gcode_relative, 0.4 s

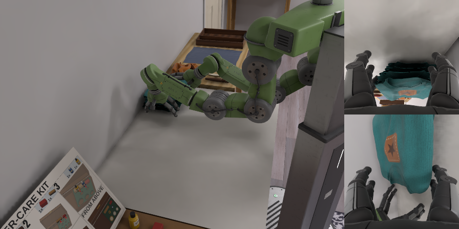R 577 224 108, 61 40 -68, -54 -41 -73, 126, tips 18 -74 146, 18 74 146, -18 75 146, -18 -74 147. L 533 348 59, 22 -27 -94, 78 62 0, 126, tips 18 74 146, 18 -74 146, -18 -74 146, -18 74 146. Base. Camera -579 984 916, 70 -43 -57, -56 -83 -5

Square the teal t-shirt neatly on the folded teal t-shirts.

T1 G91 G1 X5.3 Y4.1 Z-0.1
